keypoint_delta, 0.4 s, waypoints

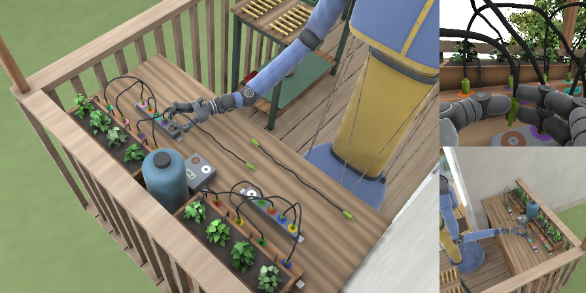R -213 1280 1044, -93 1 -37, -37 1 93, 5, tips 0 -14 157, 15 13 160, -15 16 161. Base. Camera 2195, 0 81 58, 100 0 0

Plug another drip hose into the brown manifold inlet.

R506513503497510507501506497t500515492i500487492m500484492
